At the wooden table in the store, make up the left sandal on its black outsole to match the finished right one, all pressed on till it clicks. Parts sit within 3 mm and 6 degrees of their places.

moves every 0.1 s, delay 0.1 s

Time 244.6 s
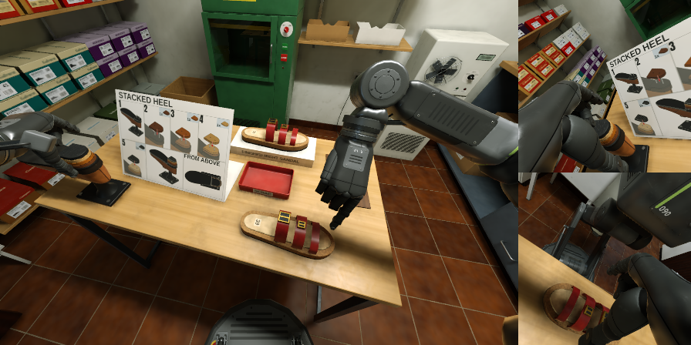C548 R544584306495599510472508404070t516488623i516604624m506543574r490541566l479539559e615553291 L397569328489592538525540412063t515507624i515400626m507457574r490460566l478461559e364547223 E500546

R510493496
hold
hold
hold
R501500500
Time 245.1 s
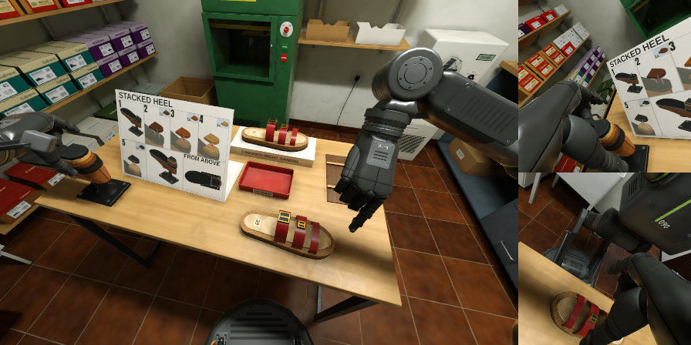C548 R548581304495599510472508404072t515488623i516605624m506543574r490541566l479539559e616553289 L397569328488592538525540412063t515507624i515400626m507457574r490460566l478461559e364547223 E500546

hold
hold
hold
hold
hold
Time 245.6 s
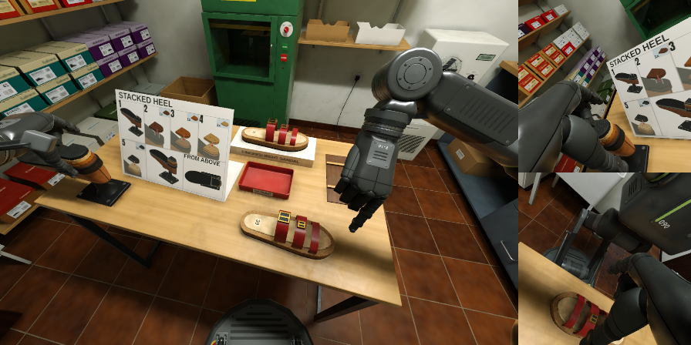C548 R548581304495599510472508404072t515488623i516605624m506543574r490541566l479539559e616553289 L397569328488592538525540412063t515507624i515400626m507457574r490460566l478461559e364547223 E500546

hold
hold
hold
hold
hold
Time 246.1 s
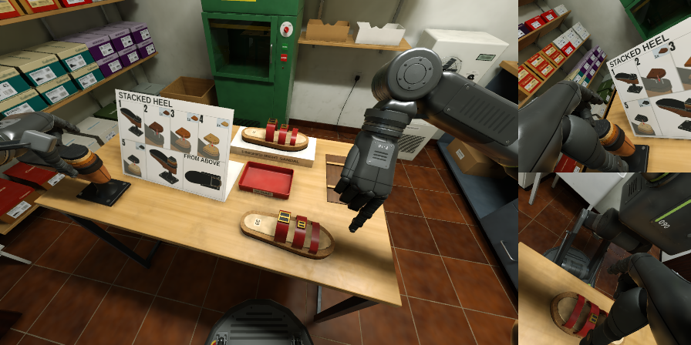C548 R548581304495599510472508404072t515488623i516605624m506543574r490541566l479539559e616553289 L397569328488592538525540412063t515507624i515400626m507457574r490460566l478461559e364547223 E500546

done
